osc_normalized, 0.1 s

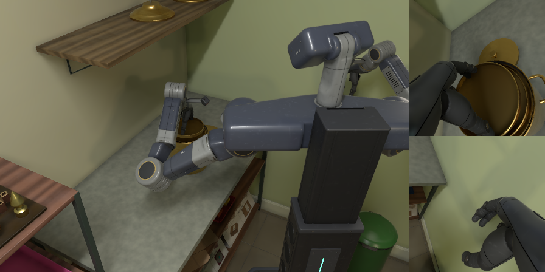R 544 -269 288, 0 0 -100, 97 25 0, 54, tips 15 12 125, 24 81 125, 6 81 125, -10 40 66, -21 39 59. L 415 400 198, -3 5 -100, -99 15 3, 96, tips 11 4 125, 28 -112 121, 9 -111 123, -10 -40 66, -22 -39 60. Base. Camera -733 306 970, 81 1 -58, 1 -100 -1

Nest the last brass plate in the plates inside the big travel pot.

[0.000, 0.000, 0.000, 0.000, 0.000, 0.000, -0.12, 0.000, 0.000, 0.000, 0.000, 0.000, 0.000, 0.000, 0.000, 0.000, 0.000, 0.000, 0.000, 0.000, 0.000, 0.000, 0.005, -0.004, -0.063, 0.000, 0.000, 0.000, -1.00, 0.000, 0.000, 0.000, 0.000, 0.000, 0.000, 0.000, 0.000, 0.000, 0.000, 0.000, 0.000, 0.000, 0.000, 0.000, 0.000, 0.000, 0.000]
